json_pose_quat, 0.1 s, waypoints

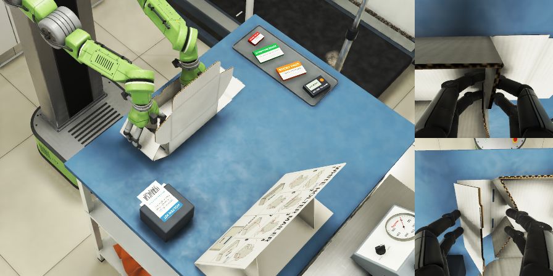R 536 -156 67, 5 1 -100, 0 100 1, 81, tips 19 -49 146, 18 48 147, -18 48 147, -18 -48 147. L 540 88 18, 31 1 -95, 3 100 2, 0, tips 19 10 141, 18 -3 141, -18 -6 140, -18 8 140. Base. Camera 1257 -805 1581, -32 43 -84, 73 68 7
{"right": {"position": [0.536, -0.156, 0.067], "rotation": [0.027, -0.002, 1.000, 0.004], "gripper": 0.081, "thumb": [0.019, -0.049, 0.146], "index": [0.018, 0.048, 0.147], "middle": [-0.018, 0.048, 0.147], "ring": [-0.018, -0.048, 0.147]}, "left": {"position": [0.540, 0.088, 0.018], "rotation": [0.155, 0.018, 0.988, 0.005], "gripper": 0.000, "thumb": [0.019, 0.010, 0.141], "index": [0.018, -0.003, 0.141], "middle": [-0.018, -0.006, 0.140], "ring": [-0.018, 0.008, 0.140]}, "base": [0.000, 0.000, 0.000]}

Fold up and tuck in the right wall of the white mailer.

{"right": {"position": [0.536, -0.154, 0.065], "rotation": [0.024, -0.002, 1.000, 0.012], "gripper": 0.066, "thumb": [0.019, -0.045, 0.146], "middle": [-0.018, 0.048, 0.146], "ring": [-0.018, -0.045, 0.147]}, "left": {"position": [0.538, 0.088, 0.004], "rotation": [0.153, 0.019, 0.988, 0.005], "thumb": [0.019, -0.007, 0.132], "index": [0.018, 0.002, 0.142], "middle": [-0.018, 0.006, 0.134], "ring": [-0.018, -0.005, 0.134]}, "base": [0.000, 0.000, 0.001]}
